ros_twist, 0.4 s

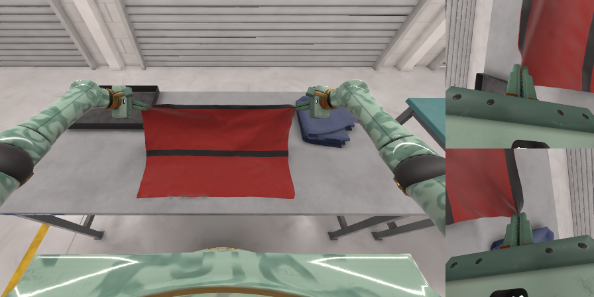R 660 -317 1008, 57 35 -74, 79 1 61, 3. L 660 323 1009, 55 -43 -71, -78 3 -62, 2. Base. Head 0 54. Camera 103 0 1493, 58 0 -81, 0 -100 0

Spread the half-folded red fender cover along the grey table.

right_twist: {linear: {x: -0.034, y: 0.003, z: -0.002}, angular: {x: 0.00, y: 0.00, z: 0.00}}
right_gripper: {position: 0.000}
left_twist: {linear: {x: -0.034, y: 0.000, z: -0.002}, angular: {x: 0.02, y: -0.02, z: -0.04}}
left_gripper: {position: 0.000}
cmd_vel: {linear: {x: 0.000, y: 0.000}, angular: {z: 0.000}}
head: {pan: 0.00, tilt: 0.00}
